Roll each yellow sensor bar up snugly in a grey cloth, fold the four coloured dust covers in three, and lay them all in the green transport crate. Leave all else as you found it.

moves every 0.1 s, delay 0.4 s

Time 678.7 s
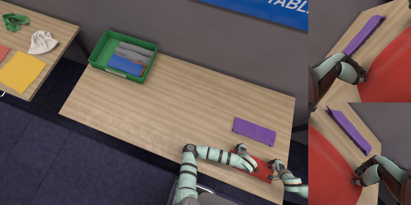C570 R677777247499600497539503592007t512525605i519546606m503543606e711687186 L631777268498600497461496408003t513475605i518461605m503459606e551751264

Rt502521493i499493496m500495497
L499501500
Ri500492496 Lt501479493
Ri499491496
hold
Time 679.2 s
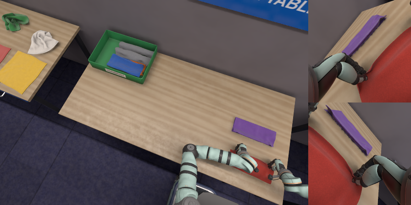C570 R677777247498600497539503592000t512529605i517539604m503541605e711687186 L631777268498600497461496408000t513473605i519462604m504460605e551751264

hold
R500496499 L499497500
R500490498e502499494 L499491499500500499500
R499483497499499500500e503497489 L499484497
R498478496e502493488 L497478495
R497477495 L496477494
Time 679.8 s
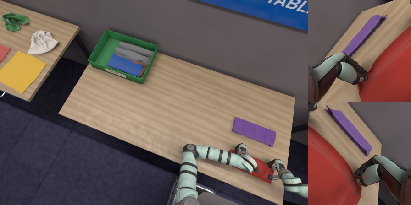C570 R677777247499600497539503592000t512531604i517540605m503541605e711687186 L631777268498600497461496408000t513473605i519462604m504460605e551750265

R496477494499500500500 L496477493499499500500
R497483494 L496483493
R497488496 L497487495499500501500
R498493498 L498493497
hold
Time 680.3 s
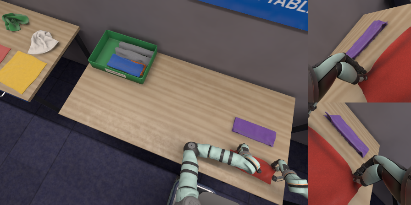C570 R676768245498600496538504592000t512531604i517540605m503540605e712683179 L630768267499600497461497408000t513473605i519462604m504460605e553745267

hold
hold
hold
hold
R498499500
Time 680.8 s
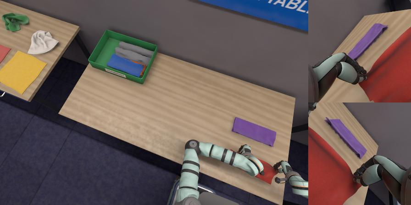C570 R676764244498600495538505592000t512531604i517540605m503540605e712681177 L630764265498600495462495408000t513473605i519462604m504460605e553741268

hold
hold
hold
hold
hold
hold
hold
hold
hold
hold
R499498499
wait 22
R499492499 L499491498
R499483498 L498483496
R499475497 L498475495501500500500e501472508
R499469497501501499500 L497469495e501463510
R499467498 L497466496501500500500
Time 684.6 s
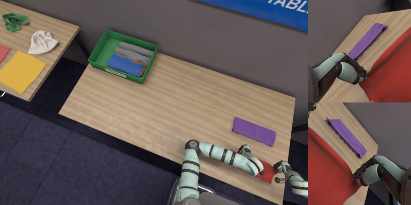C570 R676763244498600495538505592000t512531604i517540605m503540605e712681176 L630763265498600495462495408000t513473605i519462604m504460605e554740269

R498467499 L497466498e500464507
R498466501501500500500 L497466501e497462505
R497467503 L496466502501500499500
R496467505501500499500 L495466504
R495467507501500499500 L494467506501500500500
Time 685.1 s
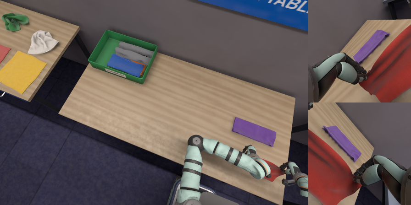C570 R676747243499600496539504592000t512531604i517540605m503540605e712676168 L629747263498600497462497408000t513473605i519462604m504460605e554721273

R494467508501500499500 L493467507501500500500
R494467509502500499500 L493468508502500499500e494485500
R493469510 L492469508e494489500
R492470510502500499500 L491470508502500499500
R491470510502500499500 L490471509
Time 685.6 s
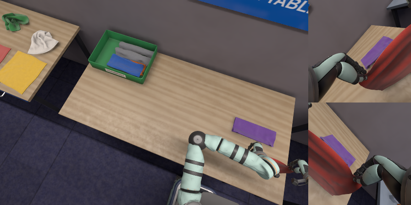C570 R674731246499600498539502592000t512531604i517540605m503540605e710672166 L627731266499600498462498408000t513473605i519462604m504460605e552707274

R489471511502500499500 L488471510502500500500
R487472512503500499500e491492514 L486472511503500499500
R485473513503500499500e490491515 L484473512503500499500
R483474514503500499500e486488515 L483474514503500499500
R483475514503500499500 L483475514503500499500
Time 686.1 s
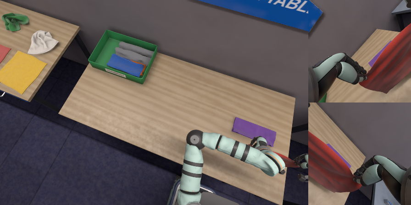C570 R670714253501600501539498592000t512531604i517540605m503540605e704664169 L622714272501600502462502408000t513473605i519462604m504460605e547695273

R486480512503500499500 L485480511503500499500
R489485509503500499500 L489485508e491496499
R494491504 L494492504501500500500e493496499
L498496500501500500500e499500500
Le501503501
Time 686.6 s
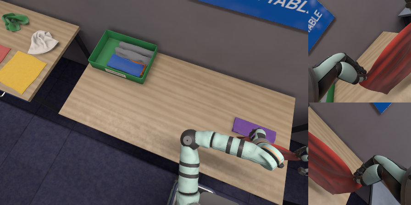C570 R662701261503600506539493592000t512531604i517540605m503540605e697658176 L614701279503600507461508408000t513473605i519462604m504460605e539691273

hold
hold
hold
hold
hold
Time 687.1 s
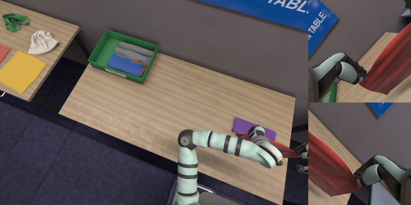C570 R661699262503600508539492592000t512531604i517540605m503540605e696657177 L613699281503600508461509408000t513473605i519462604m504460605e537690273

hold
hold
hold
hold
hold
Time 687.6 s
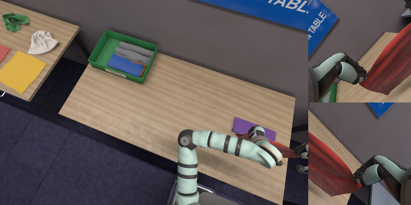C570 R661699262503600508539491592000t512531604i517540605m503540605e696657177 L613699281503600508462509408000t513473605i519462604m504460605e537690273

hold
hold
hold
hold
B500501500
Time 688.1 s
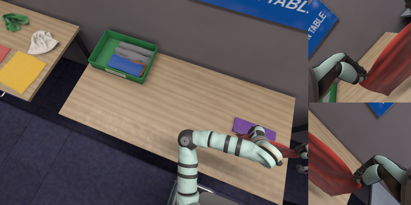C570 R661699262503600508539491592000t512531604i517540605m503540605e696657177 L613699281503600508462509408000t513473605i519462604m504460605e537690273

B501504500
B502510500
B503516500
B504521500
B504527500
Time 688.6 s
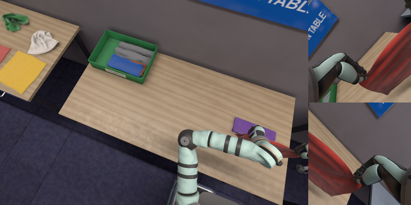C570 R661699262503600508539491592000t512531604i517540605m503540605e696657177 L613699281503600508462509408000t513473605i519462604m504460605e537690273

B505532499
B507537499
B508541500
B508546500
B509551500
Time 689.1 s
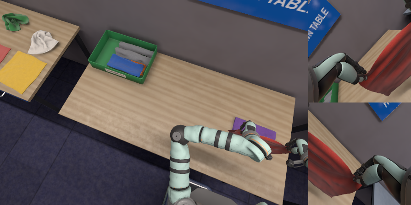C570 R651699268503600508539492592000t512531604i517540605m503540605e687657183 L603699287503600508461509408000t513473605i519462604m504460605e528690278

B509554499
B510557499
B511561500
B511564500
B512566499
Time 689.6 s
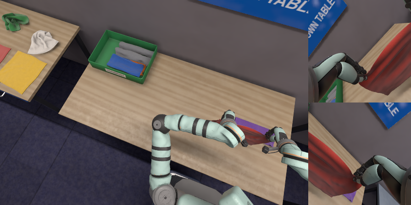C570 R629699281503600508539491592000t512531604i517540605m503540605e667657195 L582699300503600508461509408000t513473605i519462604m504460605e508690291

B512568499
B512570500
B512571500
B513571499
B513571499
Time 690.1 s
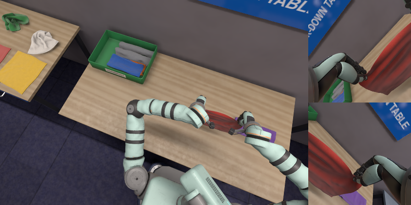C570 R596699301503600508539491592000t512531604i517540605m503540605e631657216 L548699320503600508461509408000t513473605i519462604m504460605e472690313

B513572499
B512571499
B512570500
B512568500
B512566499
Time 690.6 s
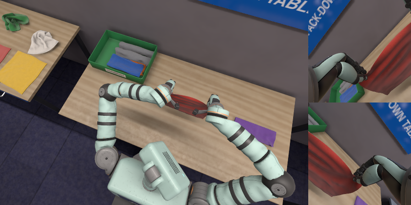C570 R565699320503600508539491592000t512531604i517540605m503540605e603657233 L517699339503600508461509408000t513473605i519462604m504460605e445690329

B511563499
B511561500
B510558500
B509554499
B509551499
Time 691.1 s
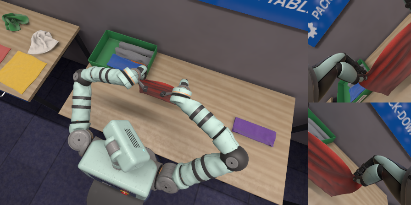C570 R529699342503600508540491591000t512531604i517540605m503540605e564657256 L482699361504600508461509409000t513473605i519462604m504460605e406690353

B509547500
B507542500
B506537500
B506532500
B505527499
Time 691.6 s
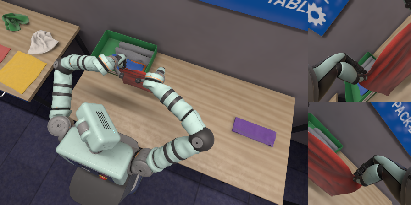C570 R504699357504600508540491591000t512531604i517540605m503540605e539657272 L456699376504600508460509409000t513473605i519462604m504460605e381690369

B504522499
B503516500
B502510500
B501505500
hold
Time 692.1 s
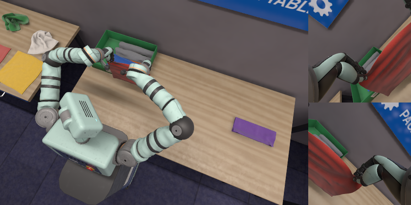C570 R489699366504600508540491591000t512531604i517540605m503540605e524657280 L442699385504600508460509409000t513473605i519462604m504460605e366690378

hold
hold
hold
hold
hold
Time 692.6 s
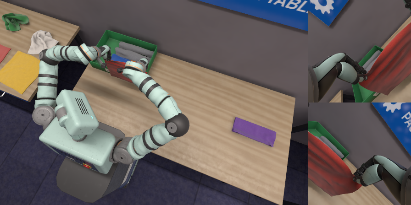C570 R487699367503600508540491591000t512531604i517540605m503540605e522657282 L440699387503600508460509409000t513473605i519462604m504460605e364690380

hold
hold
hold
hold
hold
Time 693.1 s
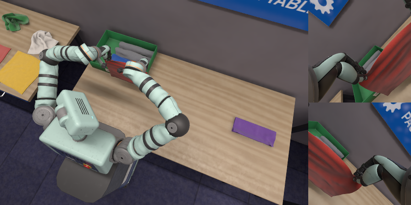C570 R487699368503600508540491591000t512531604i517540605m503540605e522657282 L440699387503600508460509409000t513473605i519462604m504460605e364690380

hold
hold
hold
hold
hold
hold
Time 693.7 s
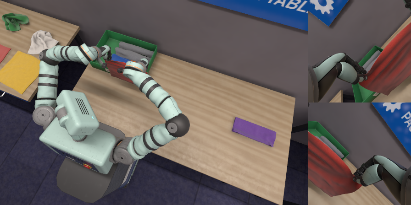C570 R487699368503600508540491591000t512531604i517540605m503540605e522657282 L440699387503600508460509409000t513473605i519462604m504460605e364690380

hold
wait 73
R496498504 L496498504
R492498511 L492498510
R488499518500499500500 L488499518500499500500
R486500522 L486500523
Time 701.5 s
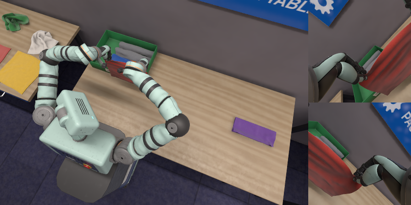C570 R487699368503600508540491591000t512531604i517540605m503540605e522657282 L440699387503600508460509409000t513473605i519462604m504460605e364690380

R486499524501499500500 L486500524501499500500
R487499525 L486499524501498499500e495516503
R489499524501499499500 L488498523e497517503
R490499523502498499500 L490499523501499500500e500517503
R491500524 L492500524
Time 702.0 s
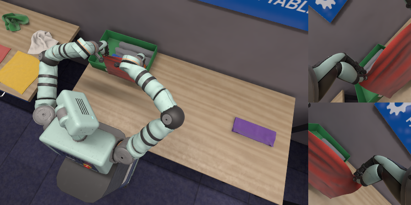C570 R482699377503600507539492592000t512531604i517540605m503540605e517656289 L435699396503600508461509408000t513473605i519462604m504460605e360693381

R493500524 L494500524
R495500524 L495500523502500500500
R497500524502500500500 L496500523
R497502525 L497501525502500499500
R498504526502500499500 L498504526
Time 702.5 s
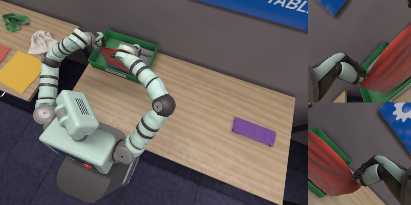C570 R477700391504600509537491592000t512531604i517540605m503540605e510657301 L429699410504600508463509408000t513473605i519462604m504460605e359701382

R499506526502500499500 L498506526502499500500e511515501
R500508526502500500500 L499508525503499500500
R500509525503500500500 L500509524
R501510523 L500510523502500499500
R501511521 L501510521
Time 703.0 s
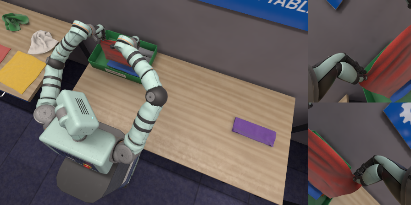C570 R475702407505599510537489592000t512531604i517540605m503540605e501663315 L428702426504599510463511408000t513473605i519462604m504460605e363708383

R501513519 L502512518
R503517516 L502516515
R504519514 L503519513500500500500
R503517510500500500500 L503517510
R502513505499500500500 L502512505500500500500
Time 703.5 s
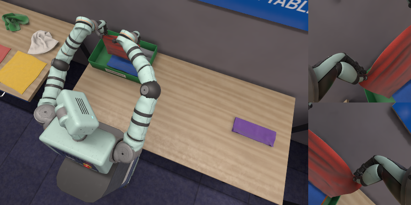C570 R475709420505599512537487592000t512531604i517540605m503540605e495672324 L428709440505599512464513408000t513473605i519462604m504460605e366713383

R500509499499500500500 L500508499499500501500
R499507495499500501500 L498507495498500501500
R498508492498500501500e500503502 L498509492497500501500
R498511490497500501500e500501501 L497511490497500501500
R497512488496500501500 L496511489497500501500
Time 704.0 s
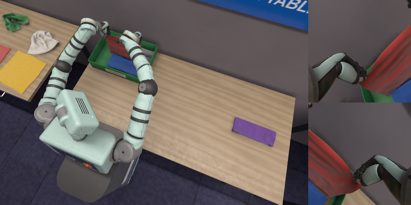C570 R477718426505599511537489592000t512531604i517540605m503540605e493678329 L429718445505599511463512408000t512472605i519462604m504460605e367716383

R496511487496500502500 L496510488496500501500
R496509487497500502500 L495510487496500502500
R496509486497500501500 L495509486497500502500
R495509486497500501500 L495509485497500501500
R495509486497500501500 L495509486497500501500
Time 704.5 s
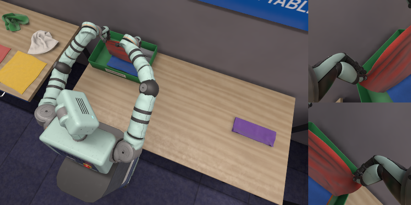C570 R475725421502600505537495593000t512531604i517540605m503540605e495677327 L427725440503600505463505407000t512472605i519462604m504460605e363721383

R496510486497500501500 L495509487496500502500
R496510487496500502500 L496510487496500502500
R496510487496500502500 L496510487497500501500
R496510487497500501500 L495510487497500501500
R496510487497500501500 L495510487496500501500
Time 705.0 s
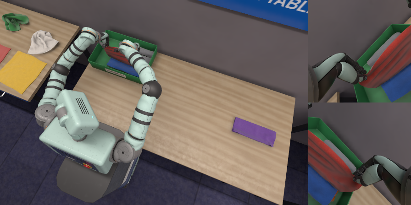C570 R472731414500600500537500593000t512531604i517540605m503540605e498676326 L424731433500600499463499407000t512472605i519462604m504460605e359725382

R496510487497500501500 L496510487496500501500
R496510487496500501500 L496510487497500502500
R496510487496500502500 L496510488497500502500
R495511487497500502500 L496510488496501501500
R496510487497500501500 L496510487496501501500
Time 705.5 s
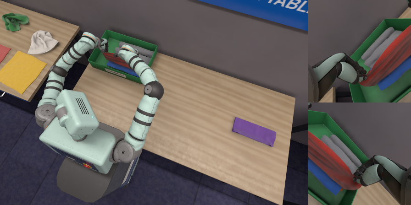C570 R469737407498600494537507593000t512531604i517540605m503540605e500677325 L422737426498600493463493407000t512472605i519462604m504460605e354728381

R496510487497500501500 L495510487497500501500
R496510488497500501500 L495509488497500501500
R497508490497500501500 L496507490497500501500
R498505492498500501500 L498505492498500501500
R499502495499500501500 L499502495499500501500e503505499
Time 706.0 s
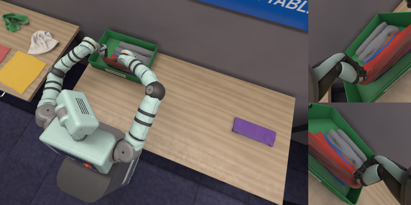C570 R467744401495599487537514592000t512531604i517540605m503540605e502677324 L419744420495599487463486408000t512472605i519462604m504460605e350731380

hold
hold
hold
hold
hold
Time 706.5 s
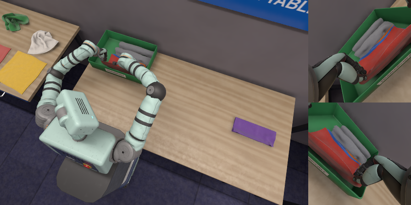C570 R465747398494599484537517592000t512531604i517540605m503540605e502678324 L418747417494599484463483409000t512472605i519462604m504460605e348732379

R501498498 L501498499
hold
hold
hold
L500498498
hold
